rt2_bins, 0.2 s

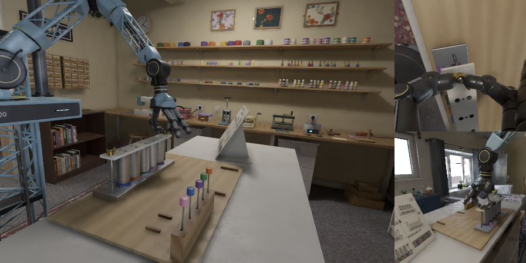R 516 386 161, 15 0 -99, 98 -10 15, 10, tips 0 -18 157, 30 108 170, 0 15 160, -30 95 176. Base. Camera 1043 -390 369, -42 88 -21, 90 44 5

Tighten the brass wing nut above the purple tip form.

0 129 128 130 128 128 184 234 128 122 131 128 128 128 128 137 133 128 128 128 128 128 128
